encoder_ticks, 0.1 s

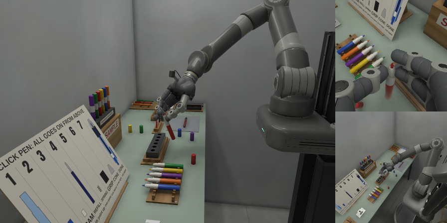R joints 91 45 78 134 -1 24 11, 517 7 185, 43 59 -68, 74 -67 -11, 8, tips 0 -16 176, 30 8 176, 0 15 179, -30 95 176. Torso joints 777. Base. Camera 365 950 522, 15 -94 -32, -99 -15 -1
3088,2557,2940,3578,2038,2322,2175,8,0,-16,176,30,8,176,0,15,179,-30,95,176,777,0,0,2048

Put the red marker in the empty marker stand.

3122,2674,2906,3533,2041,2413,1965,0,0,-10,174,30,8,176,0,6,176,-30,96,176,776,0,0,2048
